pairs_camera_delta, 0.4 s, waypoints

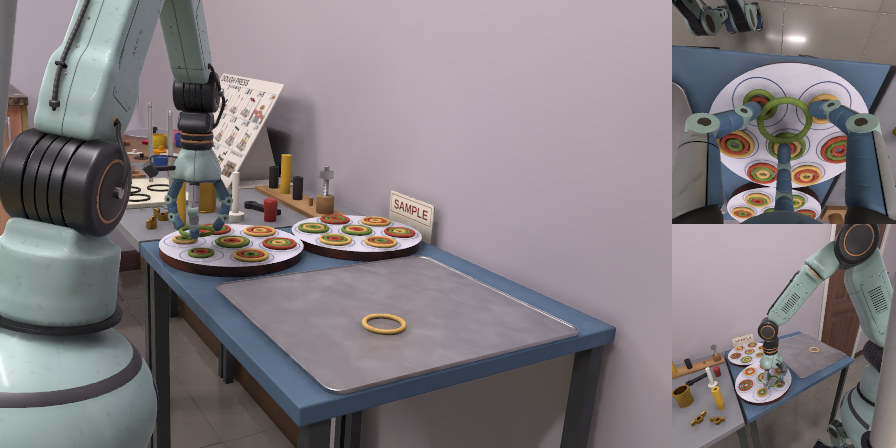R -263 4 1274, -5 96 26, -9 -26 96, 63, tips 0 -38 146, 34 20 147, -35 20 146. Base. Camera 419, 5 -96 -26

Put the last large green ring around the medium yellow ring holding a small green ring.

position x=-33 y=-3 z=+48 rotation rx=+0.3 ry=-0.1 rz=+0.3 grip=-15 thumb thumb_x=+0 thumb_y=+3 thumb_z=-1 index index_x=-4 index_y=-3 index_z=-1 middle middle_x=+4 middle_y=-2 middle_z=-1 | base forward=+0 left=+0 turn_left=+0.0
